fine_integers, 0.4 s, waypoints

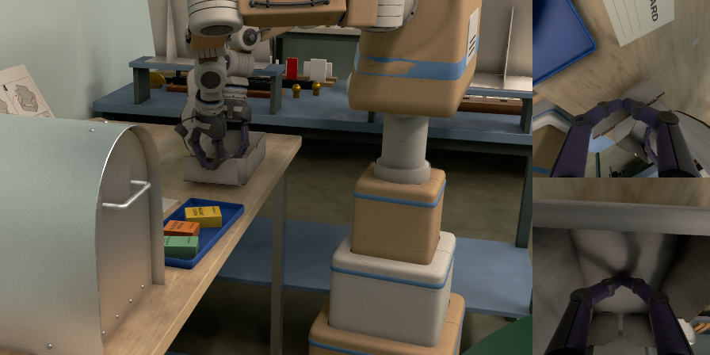R 435 -13 18, -4 28 -96, -99 -16 -1, 0, tips 0 -5 144, 0 5 145. L 398 201 71, 17 -28 -95, 91 -33 26, 0, tips 0 9 142, 0 -4 141. Base. Camera -248 1589 580, 32 -89 -33, -94 -35 2
43471,-1290,1784,-22352,19008,3123,0,0,-497,14441,0,537,14527,39809,20065,7052,23265,15818,-231,0,0,928,14248,0,-393,14100,0,0,0

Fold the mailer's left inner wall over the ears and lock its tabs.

43048,-1333,637,-22415,19060,3205,0,0,945,13794,0,-1900,13290,39839,19002,7594,24965,12024,1207,2473,0,2228,14712,0,-1856,14649,20,3,2
